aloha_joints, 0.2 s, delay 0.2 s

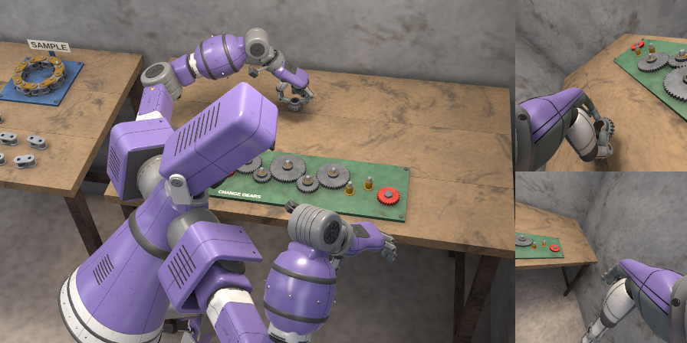R joints 83 103 9 118 111 -101 30, 320 -364 307, 0 0 -100, 100 0 0, 96, tips 15 -12 123, 21 106 124, 4 106 125, -13 107 122. L joints 106 67 -56 93 94 -71 -16, 567 316 78, 0 0 -100, -78 62 0, 13, tips 19 -28 107, 17 -67 108, 6 -45 63, -10 -43 56. Torso joints 296. Base. Camera -134 -956 1390, 27 61 -74, 88 -47 -6
[1.858, 1.175, -0.986, 1.622, 1.632, -1.246, -0.278, 0.13, 0.019, -0.028, 0.107, 0.017, -0.067, 0.108, 0.006, -0.045, 0.063, -0.010, -0.043, 0.056, 1.449, 1.801, 0.154, 2.060, 1.944, -1.768, 0.521, 1.00, 0.015, -0.012, 0.123, 0.021, 0.106, 0.124, 0.004, 0.106, 0.125, -0.013, 0.107, 0.122, 0.296, 0.000, 0.000, 0.000]

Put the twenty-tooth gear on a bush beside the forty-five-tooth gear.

[1.918, 1.034, -1.065, 1.783, 1.536, -1.226, -0.054, 0.00, 0.020, -0.054, 0.091, 0.023, -0.041, 0.091, 0.006, -0.045, 0.063, -0.010, -0.042, 0.056, 1.452, 1.799, 0.153, 2.061, 1.943, -1.769, 0.522, 1.00, 0.015, -0.012, 0.123, 0.021, 0.106, 0.124, 0.004, 0.106, 0.125, -0.013, 0.107, 0.122, 0.296, 0.000, 0.000, 0.000]
